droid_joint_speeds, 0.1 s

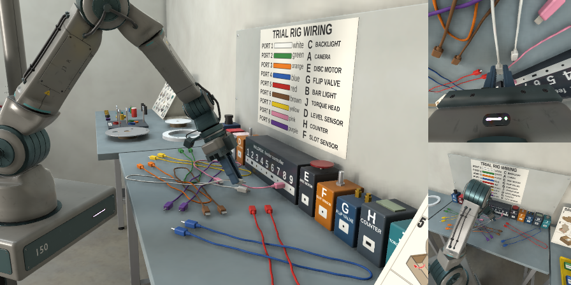R joints -14 30 35 116 -72 40 105, 500 296 903, 50 -3 -87, 7 100 0, 15. Torso joints 474. Base. Camera 768 -618 1237, -33 91 -24, 94 34 0

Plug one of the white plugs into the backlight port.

[-0.15, -0.09, 0.17, -0.05, 0.16, 0.06, -0.24, 1.00, 0.000, 0.000, 0.000, 0.00]
